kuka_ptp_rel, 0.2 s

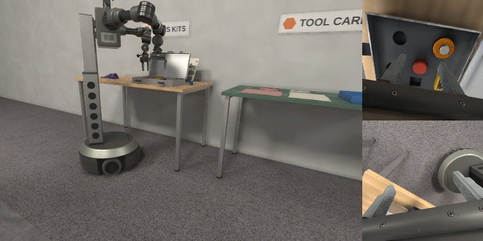R joints 93 65 -109 126 -76 -9 60, 378 -402 951, 0 0 -100, -100 0 0, 110. L joints 93 14 -113 122 -69 -10 142, 389 117 930, 0 0 -100, 80 60 0, 62. Torso joints 810. Base. Camera -16 -1916 1007, 36 89 -28, 93 -36 4

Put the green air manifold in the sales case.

R: PTP_REL {A1 -0.03, A2 0.01, A3 0.11, A4 -0.06, A5 -0.07, A6 0.07, A7 -0.06}
L: PTP_REL {A1 0.54, A2 4.52, A3 -2.58, A4 7.83, A5 0.41, A6 -4.01, A7 7.73}
